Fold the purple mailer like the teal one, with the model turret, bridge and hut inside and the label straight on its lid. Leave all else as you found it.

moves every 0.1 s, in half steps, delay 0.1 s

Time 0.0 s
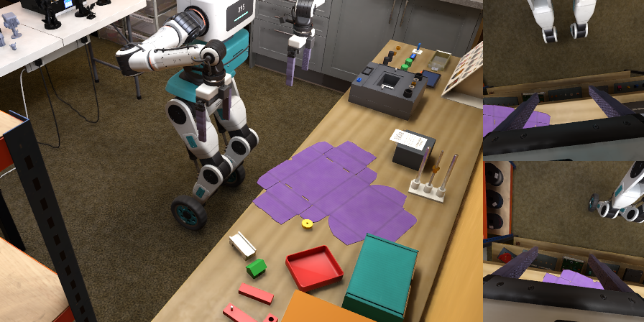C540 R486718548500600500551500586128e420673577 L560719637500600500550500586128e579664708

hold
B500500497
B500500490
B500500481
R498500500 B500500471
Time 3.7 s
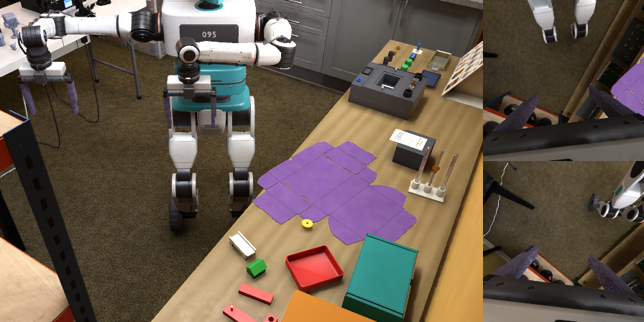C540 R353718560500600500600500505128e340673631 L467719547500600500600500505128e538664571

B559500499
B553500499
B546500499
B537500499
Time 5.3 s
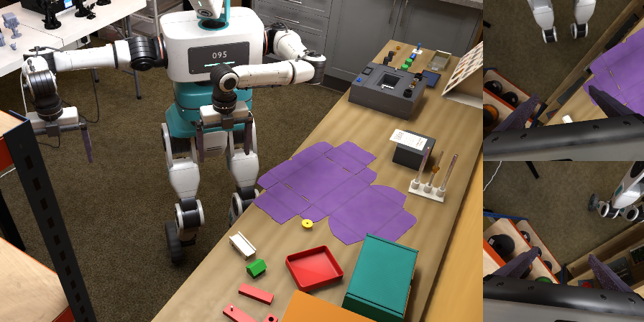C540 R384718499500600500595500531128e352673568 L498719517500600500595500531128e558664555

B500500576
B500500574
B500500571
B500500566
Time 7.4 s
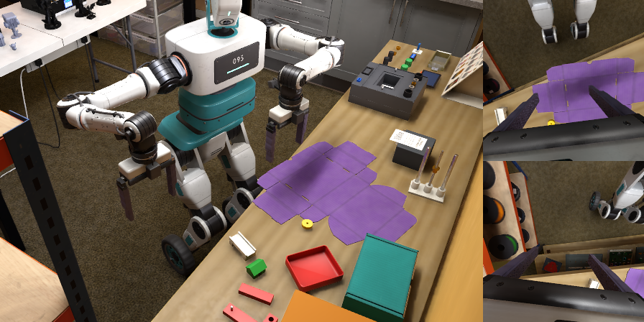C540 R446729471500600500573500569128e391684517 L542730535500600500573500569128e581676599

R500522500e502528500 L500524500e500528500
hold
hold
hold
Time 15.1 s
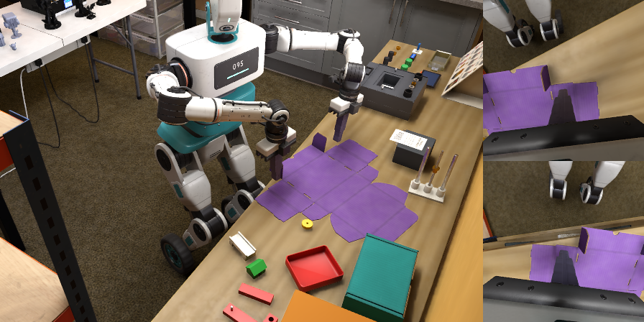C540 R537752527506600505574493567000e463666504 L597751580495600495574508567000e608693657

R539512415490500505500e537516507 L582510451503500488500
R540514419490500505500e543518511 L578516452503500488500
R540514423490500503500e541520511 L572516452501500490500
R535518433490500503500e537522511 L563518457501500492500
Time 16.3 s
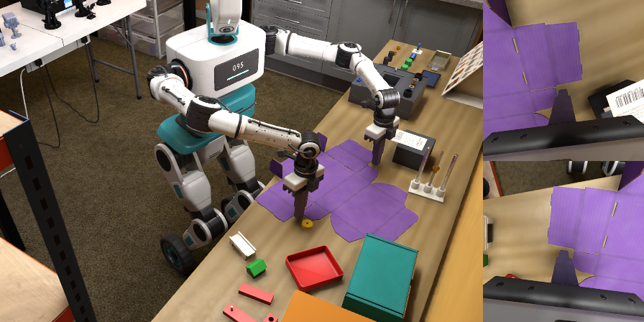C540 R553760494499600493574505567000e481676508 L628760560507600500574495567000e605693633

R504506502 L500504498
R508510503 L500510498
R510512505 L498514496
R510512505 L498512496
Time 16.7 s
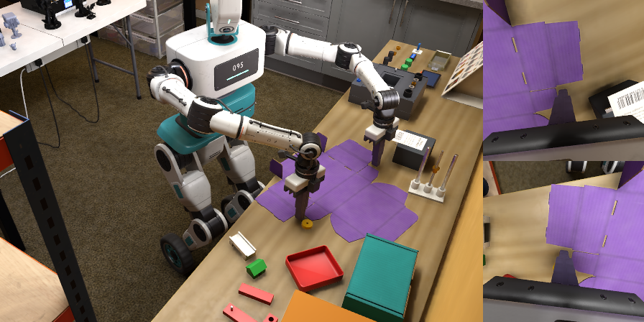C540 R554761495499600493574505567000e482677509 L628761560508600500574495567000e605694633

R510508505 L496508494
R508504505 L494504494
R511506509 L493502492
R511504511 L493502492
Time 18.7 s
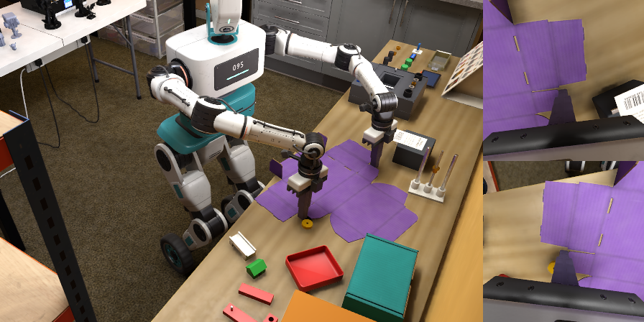C540 R557762496499600493574506567000e484678510 L626762558508600500574494567000e604694632

R513476511 L487476487
R519456517 L480458481
R528448526506500494500 L470448474494500506500
R535452535509498489500 L463452465491500511500
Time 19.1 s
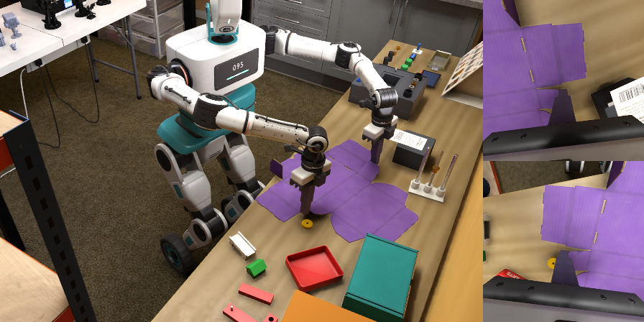C540 R559756497499600492575506566000e486676511 L625756557508600500574494567000e604692631

R546466545513498487500 L455466457489502513500
R552484548513500485500e513496511 L448484452487500515500
R550502544515500485500 L450502454485500517500
R545518543515500485500 L455518457485500517500
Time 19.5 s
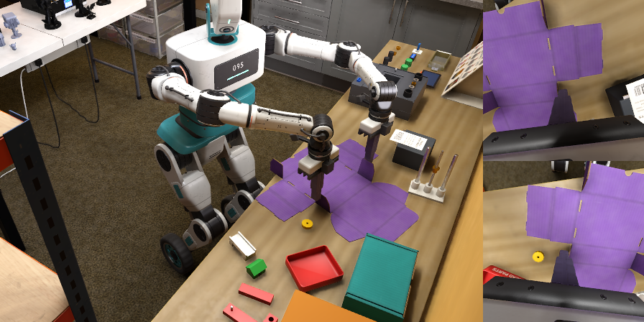C540 R569750507510599502574491567000e488674513 L614749547497599490574509567000e602691627

R541536537517500483500 L461536463485500517500
R535546531515500483500 L467546468483500517500
R522548518511500487500 L478548482489500511500
R511538509506500494500 L491538493494500506500
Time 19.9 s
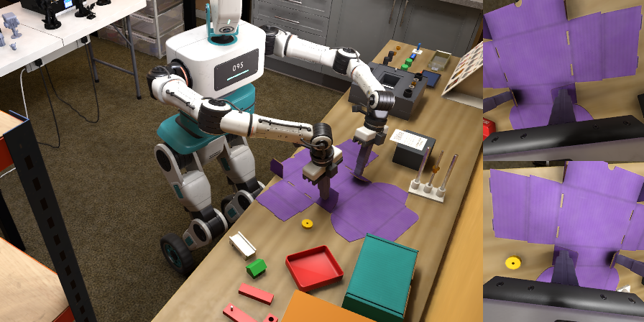C540 R576757514520597512572477565000e489680512 L607757541486597481572523565000e602696627

R495504490502500502500 L508504505502500502500
R480470475499498510500 L525468518510500497500
R459452461493498517500e498466504 L541452539515502491500
R440450453489498519500e488454499 L551450556519502488500
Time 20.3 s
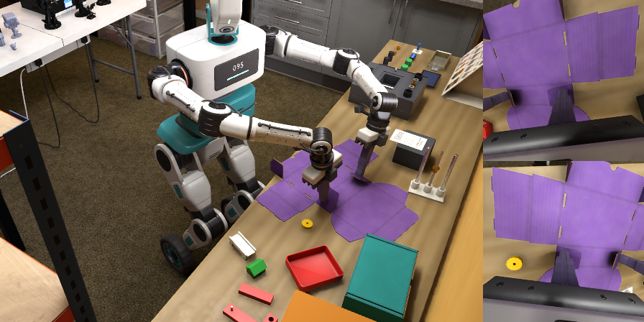C540 R574756511517598513573479566000e488682512 L610756543486598484572521566000e602697627

R422464454487500517500 L552466576517500487500
R409484463489500515500 L545484589515500487500
R400500476491500513500 L534500598511500489500
R399508488493500511500 L522506599507500491500
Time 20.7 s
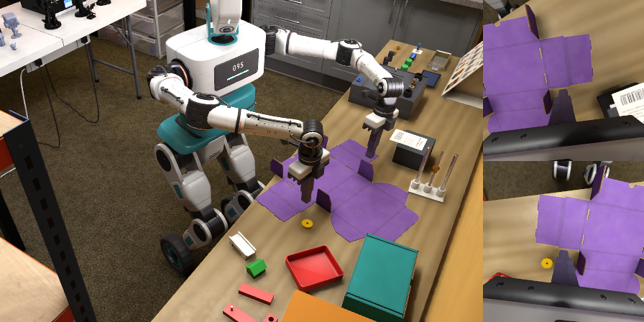C540 R553750502504600503574495567000e476673507 L621750563497600497574505567000e606691638

R401510494493500509500 L514512599508500493500
R405512495493500509500e430482481 L511514593508500493500
R417520496495500508500e443488486 L512520579508500493500
R435528495496500506500e457500489 L511528563506500496500
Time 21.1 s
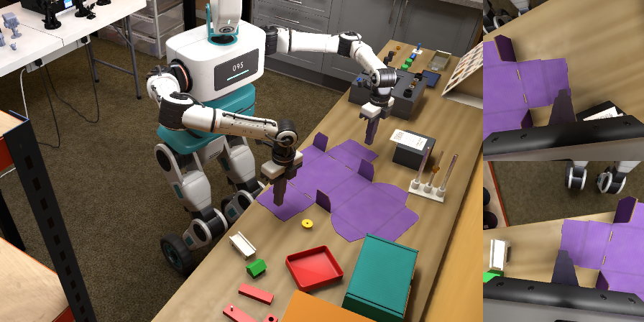C540 R533753501499600498574503567000e461670502 L624753583503600501574497567000e608692655

R457534493498500504500e475508492 L509534541504500498500
R475534494498500504500 L508534525504500500500
R490522497 L505520510
L502508502
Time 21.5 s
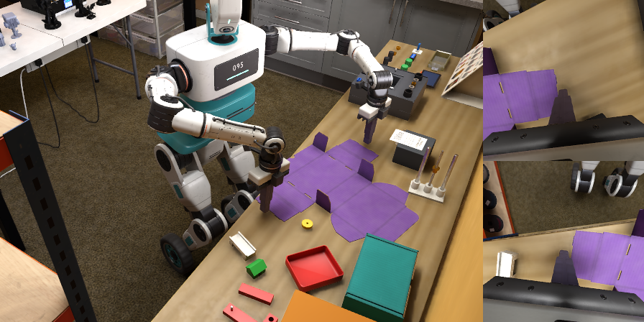C540 R526760500496600496574505567000e457671501 L626759589503600504574495567000e608694661

hold
L500500500
hold
R502506502 L500506498
R504512504 L500512498
R506514504 L500514498
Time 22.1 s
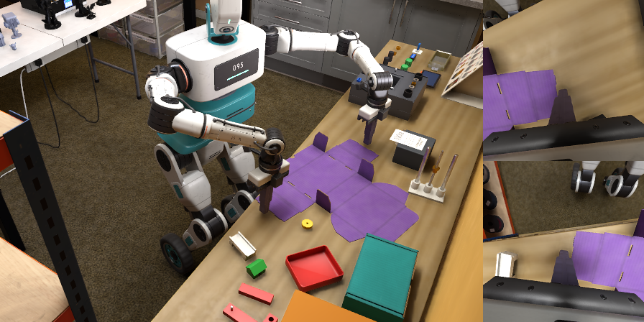C540 R527761500496600497574505567000e458672501 L626760589504600504574495567000e608695660

R506512504 L500512496
R506508506 L498508494
R509504507 L493504492
R511504509 L491502493
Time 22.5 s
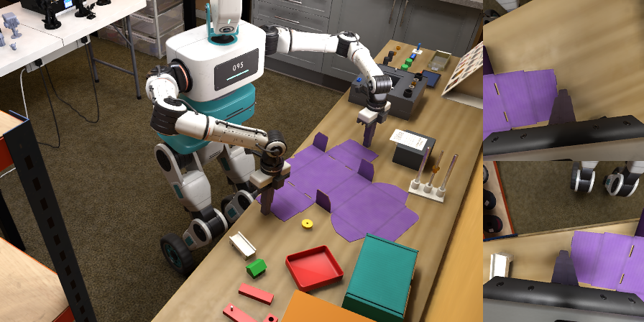C540 R528762500496600496574506567000e459673501 L626762588504600504574495567000e608695659

R511504509 L494500494500502500500
R507498508 L496494496
R507488508 L498484496
R507472508 L496472494
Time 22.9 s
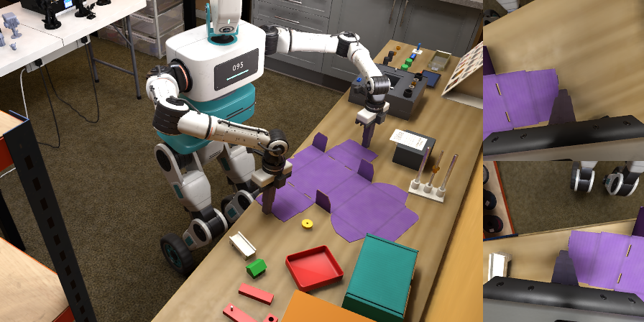C540 R529762501495600496574506567000e460673501 L625762588504600504574494567000e608695659

R509462507 L491462493
R511458511 L487458489
R511460513e503478508 L487462489
R507486508 L494488494
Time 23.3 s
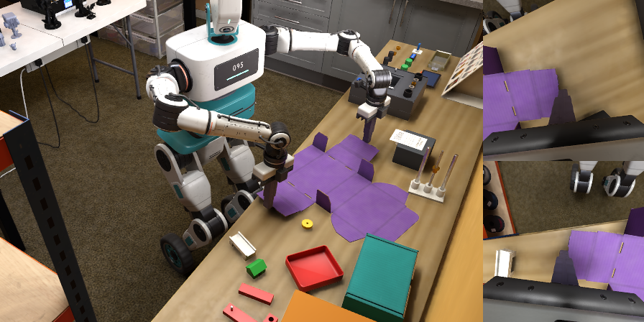C540 R530755502495600496574507567000e460670502 L624755587504600504574494567000e608693658

R500516498 L502516502
R491532491 L511530507
R487530489 L513532511
R489530491 L511532511
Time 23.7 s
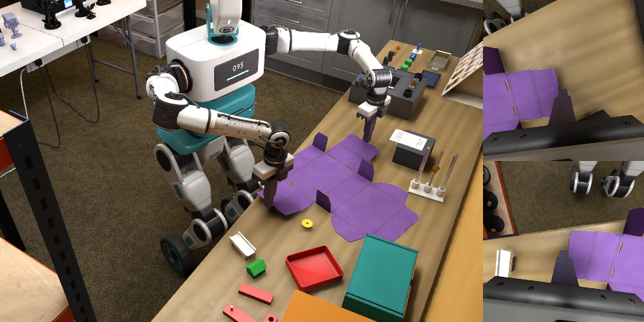C540 R529757501496600496574506567000e459671501 L625757587504600504575495566000e608694659

R494530496 L506530506e500502504
R504520506 L496520496
R511506511e514496503 L489504489
R515498513 L487498489
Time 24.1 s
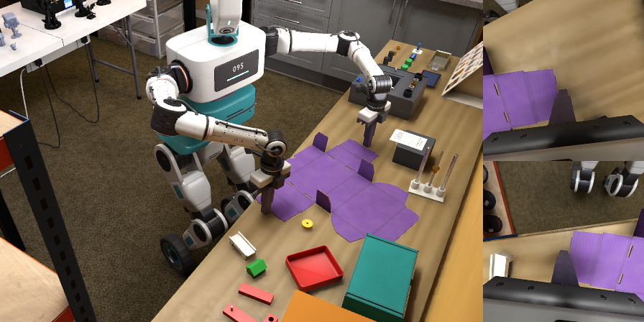C540 R528762501496600496574506567000e459673501 L625762588504600504575495566000e608695659

R513496509 L489496491
R513482511 L485482487
R517462517 L483462483
R524442524504500496500 L474444476
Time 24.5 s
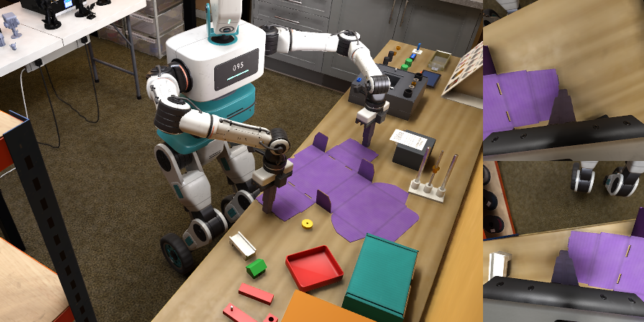C540 R529761502494600495574507567000e461672501 L625760588505600505574493567000e608693658

R532432530506500494500 L468434470494502504500
R539432533506500494500 L461434465492502507500
R541436535506500494500e517472515 L461438463494500506500
R543442541506500494500e524472518 L457444459494500506500
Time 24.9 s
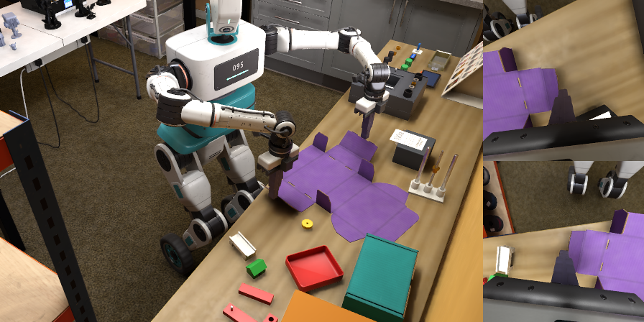C540 R534748506496600497574505567000e463667503 L619747583504600503574495567000e608689655

R547450542506500494500e532478520 L453450458
R552460546 L448460454498500504500
R554470548 L448470452
R554484548 L448486454
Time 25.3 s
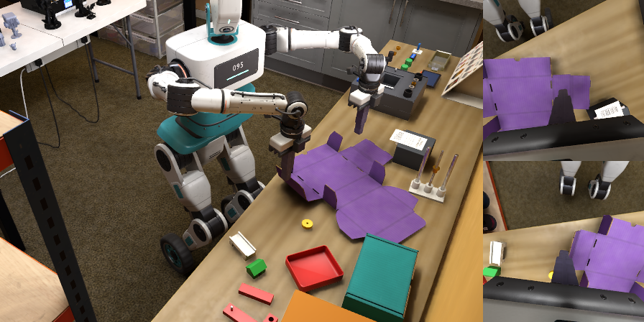C540 R544737515500600500574500567000e470662508 L609736574501600501574499567000e607684647

R552496546 L450496456
R543506539 L459504461
R528510526 L474508474
R498500496e494492500 L504498504
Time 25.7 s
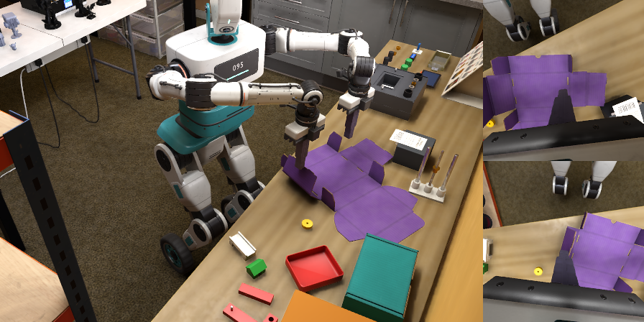C540 R555735525499600500574500567000e481662513 L598735564500600501574500567000e605683637

R467486468 L535486531
R450480454 L550478544
R450480454 L550480546
R450480454 L550480544
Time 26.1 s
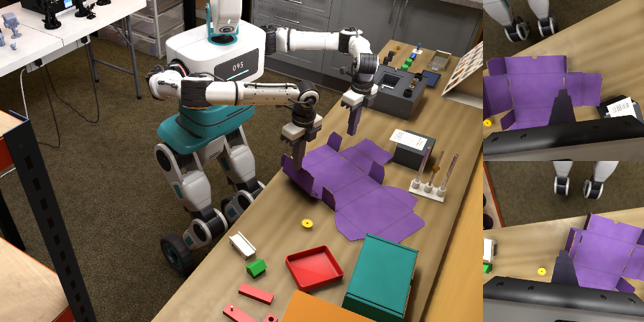C540 R550733521500600500574500567000e476660511 L604732569500600500574500567000e606683641

R459480461 L545482543500498500500e503480540
R495492492508500493500 L518488529498484500500e501478536
R536504527515500485500 L489496513498470500500
R558510544517500483500e516516499 L476502504498464500500
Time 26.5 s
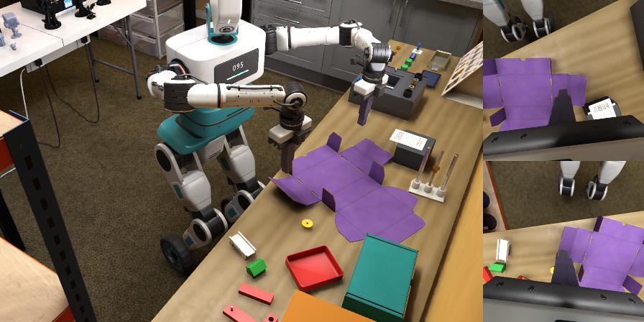C540 R543729514503600503574496567000e467660507 L612729577499600499571501571000e607680650

R562510545517502481500e516516499 L476504502498462502500
R560512547519500480500e514522497 L476502504496462502500
R560514545519500480500e516526497 L474502504496462502500
R560518547517500481500e522526498 L474502504498462502500
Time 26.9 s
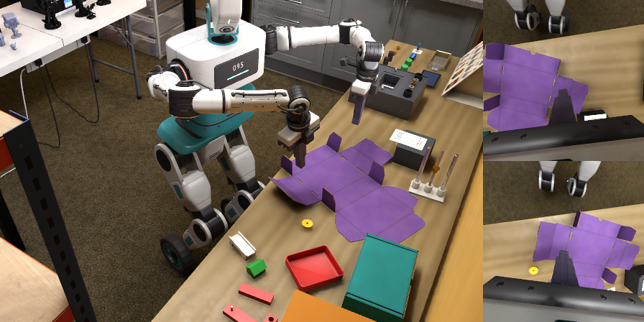C540 R558732525518597517572475565000e471666507 L606729578499600497545503589000e607680654

R558524548513500483500 L474502504498464504540
R554530546511500487500 L474502504496464504540
R552532544509500489500 L476502504496462502540
R550534544509500489500 L476502502498462502540
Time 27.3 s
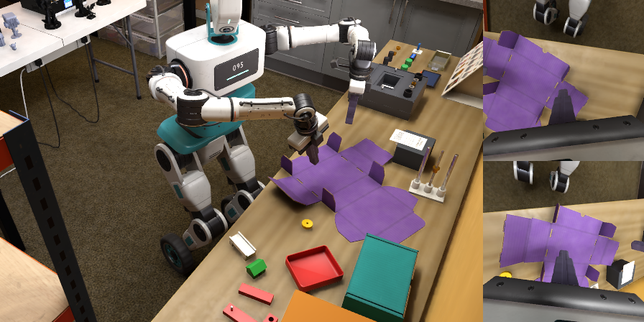C540 R569737534528593525569462562000e476671507 L601730579498600495522506597000e608680655

R550536544509500489500 L476502502498464504540
R548536544509502489500e533528511 L476504502498464504540
R548536544509502489500e531524514 L478508502498462504540
R545538541507500489500e529528514 L478510500498462502540
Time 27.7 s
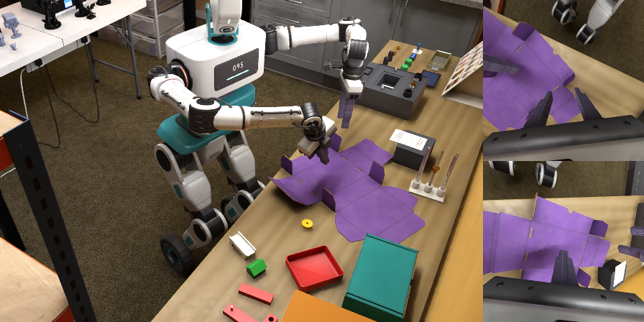C540 R580745544534588532566453559000e483678509 L596730579498600493494507600067e608680657

R539542535505500492500e529534514 L480512498498462502540
R528544526506500494500 L482516497500462502521
R517544517 L484520495500462500500
R509542507 L485524493500464500500
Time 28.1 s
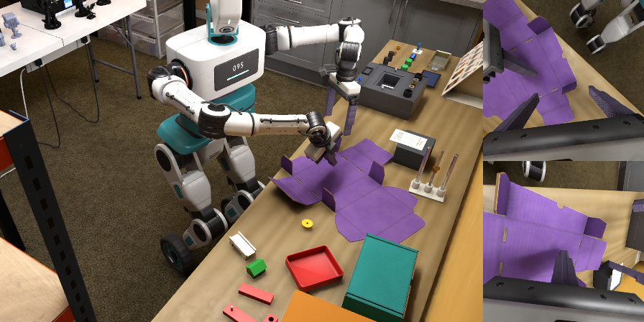C540 R589755552540584536563446556000e489686512 L591734579499600491462508592127e608681656

R502538502 L485526493500464500500
R500530498 L485526491500462498500
R500520498 L487526491500466498500
R498520498 L494518494500480498500e499496492
